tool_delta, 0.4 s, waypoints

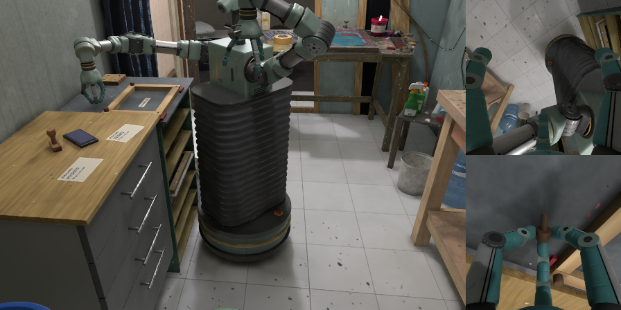R -638 641 1598, 0 100 0, 99 0 -12, 14, tips 0 -19 146, 15 10 146, -7 4 142. L 45 389 1295, 0 100 0, -99 0 16, 142, tips 0 82 147, 71 -41 147, -71 -41 147. Base. Camera 1599, -1 51 86, 100 2 0

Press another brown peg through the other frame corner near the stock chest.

R526494499500500423486t500506497i494492497m500500500 L500500500 B500500500
